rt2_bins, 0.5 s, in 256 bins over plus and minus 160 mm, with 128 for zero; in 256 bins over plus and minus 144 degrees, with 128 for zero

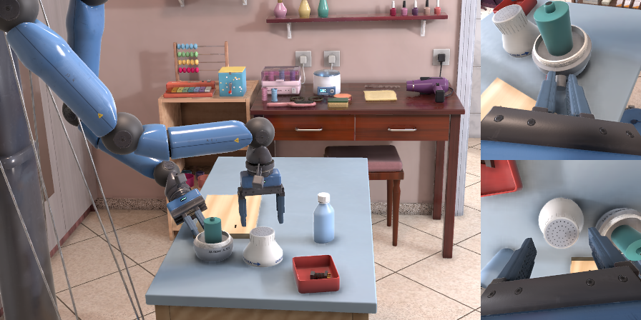R 561 -16 109, 0 0 -100, -95 -31 0, 81. L 391 41 33, 60 -62 -50, -80 -50 -35, 18. Base. Camera 876 -1604 830, -21 92 -33, 98 21 -4

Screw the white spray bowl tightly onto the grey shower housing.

0 128 128 114 128 128 128 34 128 128 128 128 128 128 254 128 128 128
